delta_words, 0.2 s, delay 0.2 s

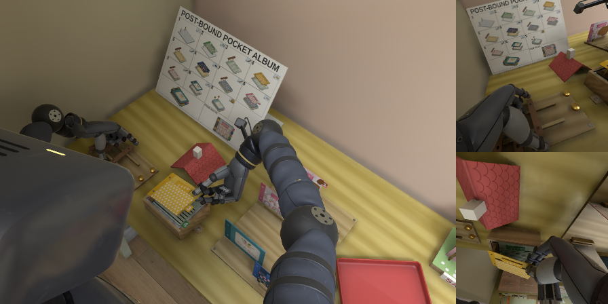R -57 798 466, -91 8 -42, 18 96 -20, 0, tips 15 42 124, 23 53 125, 6 54 125, -10 43 56, -22 42 51. L -290 870 636, 32 91 -26, -63 0 -78, 66, tips 15 8 124, 15 -103 124, 7 -44 74, -10 -40 66, -21 -39 60. Base. Camera 896, 2 80 60, 100 -2 0

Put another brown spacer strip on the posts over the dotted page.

R down 3t501513495i499494498m500494497r500500500l501500500 L away 1 tipaway 0 close 24t500489501i500511502m500500499r500500499l500500500 B500500500
